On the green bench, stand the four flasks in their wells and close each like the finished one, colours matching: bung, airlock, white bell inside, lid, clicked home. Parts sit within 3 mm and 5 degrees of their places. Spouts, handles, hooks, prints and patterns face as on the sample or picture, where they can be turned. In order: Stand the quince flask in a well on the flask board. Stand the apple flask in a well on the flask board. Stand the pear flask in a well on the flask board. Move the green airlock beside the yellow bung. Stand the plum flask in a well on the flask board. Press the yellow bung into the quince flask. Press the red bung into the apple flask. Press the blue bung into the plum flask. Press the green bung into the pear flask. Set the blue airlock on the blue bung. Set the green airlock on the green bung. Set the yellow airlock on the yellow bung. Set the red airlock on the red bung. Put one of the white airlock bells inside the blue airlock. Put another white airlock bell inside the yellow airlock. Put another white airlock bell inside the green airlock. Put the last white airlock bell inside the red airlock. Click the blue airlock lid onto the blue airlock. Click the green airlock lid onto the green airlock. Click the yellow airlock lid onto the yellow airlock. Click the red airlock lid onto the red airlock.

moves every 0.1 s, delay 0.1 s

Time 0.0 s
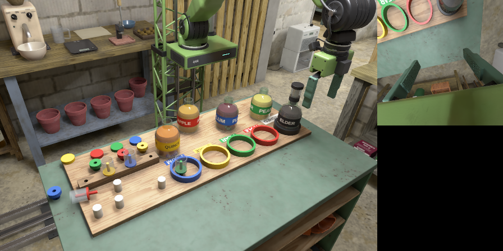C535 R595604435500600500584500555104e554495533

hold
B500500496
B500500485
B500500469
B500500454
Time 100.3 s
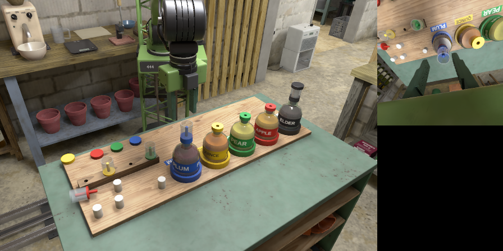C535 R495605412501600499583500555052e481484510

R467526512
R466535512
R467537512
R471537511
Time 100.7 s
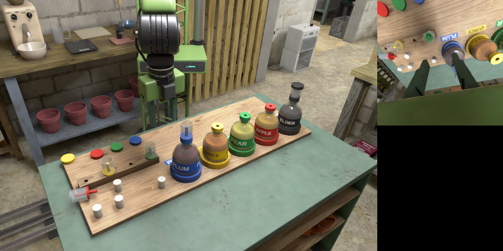C535 R481617417501600499583500555052e474484510

R476537509
R484532506501500501500
R492523503
R498511501
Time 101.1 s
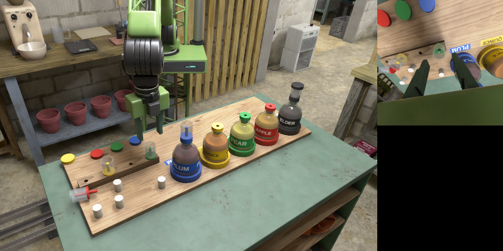C535 R472631420500600500583500555052e469488504

hold
hold
hold
R500510500
R500519500
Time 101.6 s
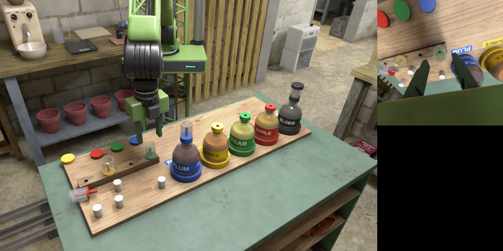C535 R472633420500600500583500555052e469489503

R500524499
R500521499499499500500
R500517500
R500513500500500500490
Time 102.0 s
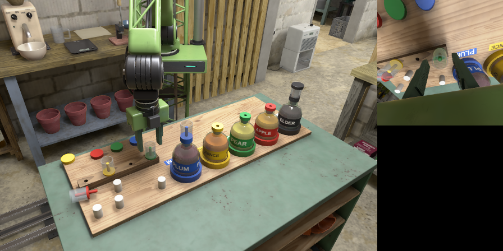C535 R472641420500600500583500555052e469494499

R500507500
R500504500
R500502500
hold
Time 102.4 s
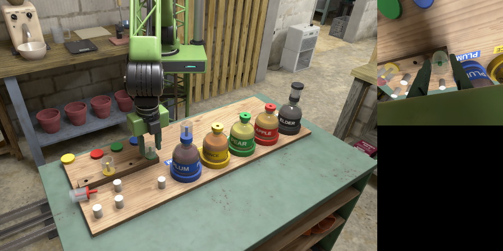C535 R472646420500600500583500555042e469496497

R500500500500500500460
R500500500500500500460
R500500500500500500465
hold
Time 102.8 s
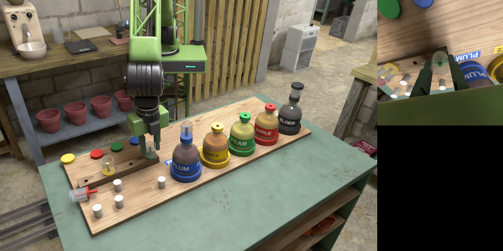C535 R472646420500600500583500555034e469496497

hold
hold
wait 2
R500492500
R500484500
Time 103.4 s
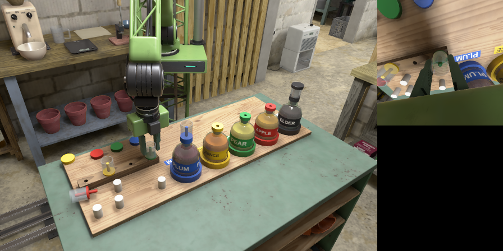C535 R472646420500600500583500555033e469496497

R500477500
R502474500
R513470504
R526466507
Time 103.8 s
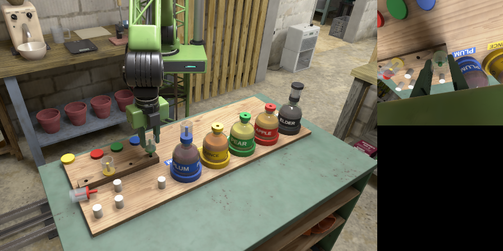C535 R472637420500600500583500555033e469491501

R539470511
R545477513
R550482514
R551483514
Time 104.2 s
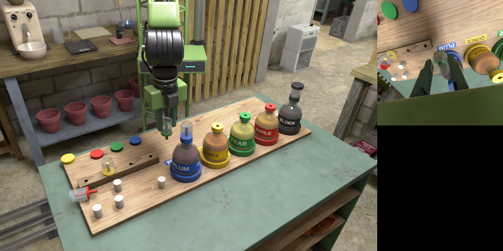C535 R487625424500600500583500555033e477484510

R551483514
R550484514
R551484514
R551483514500500499500
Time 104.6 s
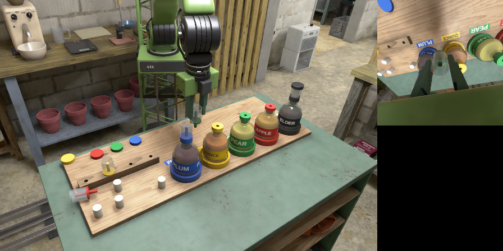C535 R508617430500600500583501555033e489479517

R551483514
R550484514
R549488513
R545493512
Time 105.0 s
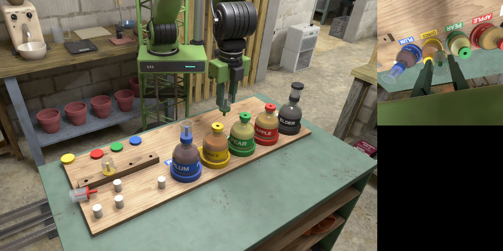C535 R530610437500600499583500555033e499477524

R533503509
R519510505
R507509502
hold
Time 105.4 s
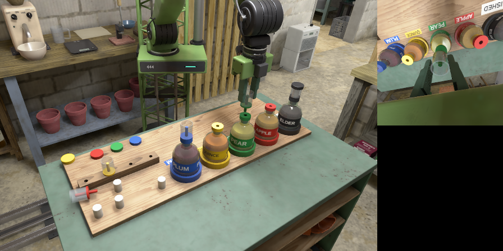C535 R544611441500600500583500555033e507478525

R500500500
hold
hold
hold
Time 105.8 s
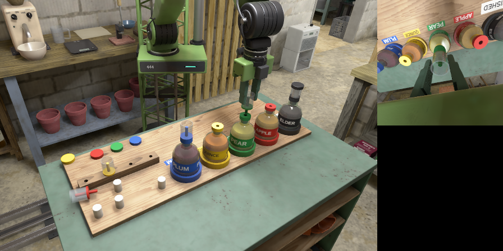C535 R545611441500600500583500555033e508478525

R499502500
R499504500
R500506500
R500506500
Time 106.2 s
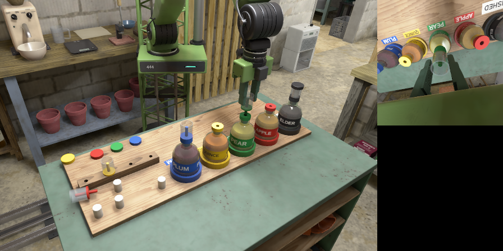C535 R545613441500600500583500555033e508478525

R500505500
R500504500
R500503500
hold
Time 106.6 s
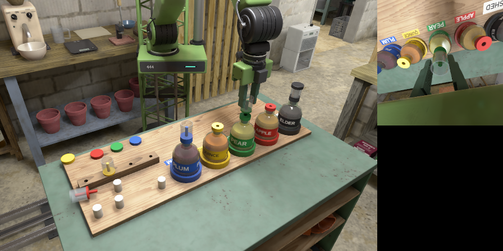C535 R545615441500600500583500555033e508479524

hold
hold
R500504500
R500508500
R500511500
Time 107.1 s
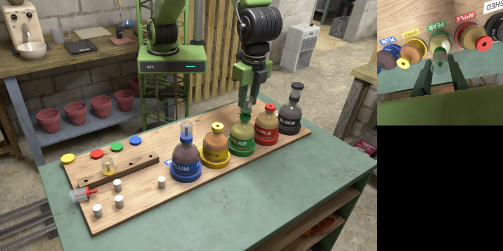C535 R545615441500600500583500555033e508479523

R500509500
R500505500
hold
hold
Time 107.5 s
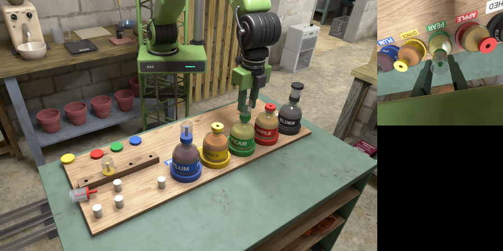C535 R545618441500600500583500555033e509481522

R500508500
R500513500
R500517499
R500520500
R500521500
